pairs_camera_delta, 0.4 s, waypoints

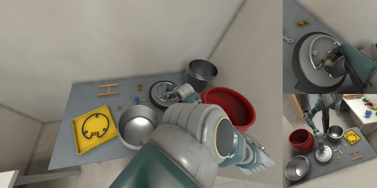R 199 13 766, 0 56 83, -12 -83 55, 13, tips 14 31 123, 22 59 125, 1 59 123, -10 43 56, -22 42 51. Base. Head -48 56. Camera 734, 0 -56 -83

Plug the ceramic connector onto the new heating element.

position x=+2 y=-1 z=+0 rotation rx=-0.5 ry=+0.5 rz=+0.5 grip=-13 thumb thumb_x=+4 thumb_y=+23 thumb_z=-8 index index_x=-1 index_y=-9 index_z=-3 middle middle_x=+5 middle_y=-7 middle_z=-3 ring ring_x=+0 ring_y=+1 ring_z=-2 little little_x=+0 little_y=+1 little_z=-1 | base forward=+0 left=+0 turn_left=+0.0 | head pan=+0.1 tilt=+0.0
